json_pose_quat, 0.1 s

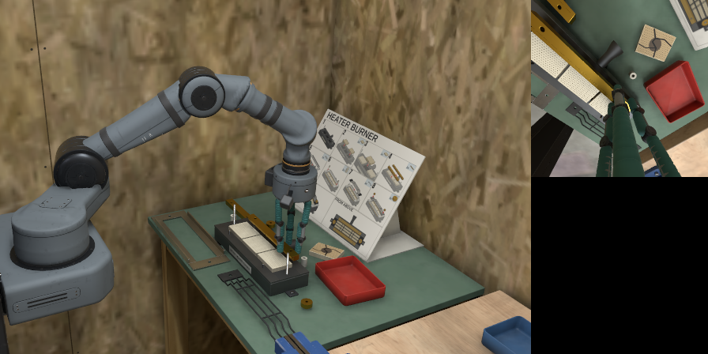R 601 15 76, 0 4 -100, 100 0 0, 33. Base. Camera -110 -1090 826, 46 79 -40, 87 -49 3
{"arm": {"position": [0.601, 0.015, 0.076], "rotation": [0.016, -0.707, -0.707, -0.014], "gripper": 0.033}, "base": [0.000, 0.000, 0.000]}

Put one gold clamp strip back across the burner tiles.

{"arm": {"position": [0.600, 0.015, 0.074], "rotation": [0.017, -0.707, -0.706, -0.015], "gripper": 0.001}}
